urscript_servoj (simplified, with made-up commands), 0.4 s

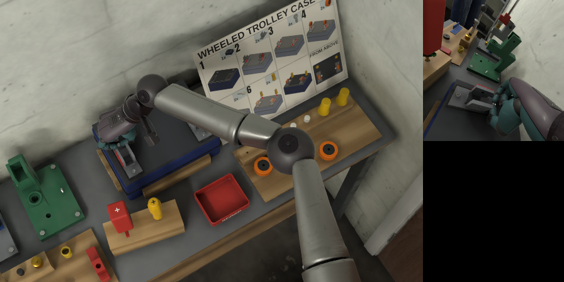R joints -4 88 76 47 -49 57 -57, 608 402 882, 0 0 -100, -10 100 0, 0, tips 17 35 106, 19 56 108, 7 43 71, -10 41 62, -21 39 57. Torso joints 716. Base. Camera -82 262 2330, 42 -6 -91, -17 -99 -1
servoj([-0.0686, 1.5352, 1.3323, 0.8238, -0.8491, 1.0036, -0.9915])
rq_move(255)
set_thumb([0.017, 0.035, 0.106])
set_index([0.019, 0.056, 0.108])
set_middle([0.007, 0.043, 0.071])
set_ring([-0.010, 0.041, 0.062])
set_little([-0.021, 0.039, 0.057])
set_torso([0.716])
set_base([0.000, 0.000, 0.0000])

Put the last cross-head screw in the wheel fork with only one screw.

rq_move(235)
set_thumb([0.017, 0.031, 0.106])
set_index([0.018, 0.063, 0.108])
set_middle([0.006, 0.043, 0.071])
set_ring([-0.010, 0.041, 0.063])
